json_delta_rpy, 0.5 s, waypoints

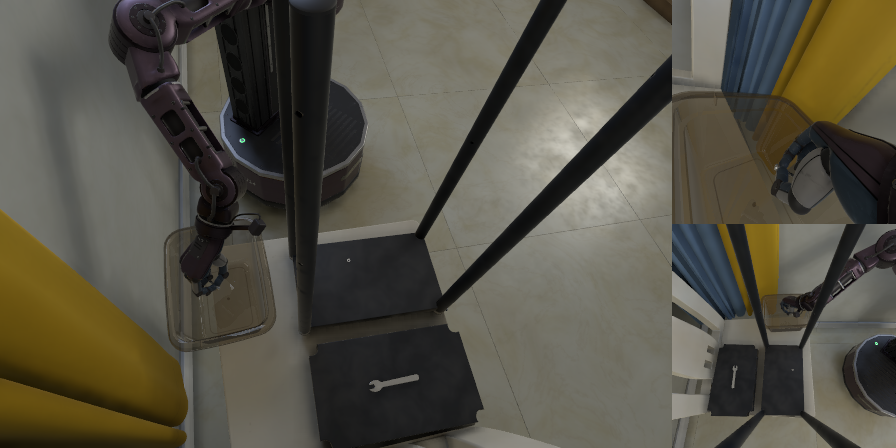R 318 -668 536, 25 -10 -96, -12 -99 7, 0, tips 15 33 90, 16 44 92, 5 36 57, -8 35 50, -18 34 46. Camera 602 -784 1234, -22 45 -86, 83 55 8

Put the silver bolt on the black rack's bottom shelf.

{"arm": {"position": {"x": -32.9, "y": 49.0, "z": 59.4}, "rotation": {"roll": -15.9, "pitch": 3.4, "yaw": 12.8}, "thumb": {"thumb_x": 0.1, "thumb_y": 2.1, "thumb_z": -1.0}, "index": {"index_x": 0.4, "index_y": -3.5, "index_z": -2.0}, "middle": {"middle_x": 0.0, "middle_y": 0.8, "middle_z": -0.6}, "ring": {"ring_x": 0.0, "ring_y": 0.0, "ring_z": -0.8}, "little": {"little_x": 0.3, "little_y": 0.1, "little_z": 0.1}}}
